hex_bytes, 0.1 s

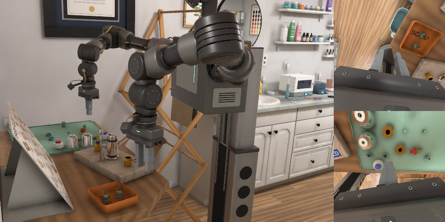R -361 408 1550, 0 100 0, -71 0 71, 0. L -53 389 898, 0 100 0, -71 0 71, 28. Base. Camera 550, 1 24 97, 100 -3 0

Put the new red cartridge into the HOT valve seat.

7F980980A8037FC82BFFF800800800800800800BDC800800800
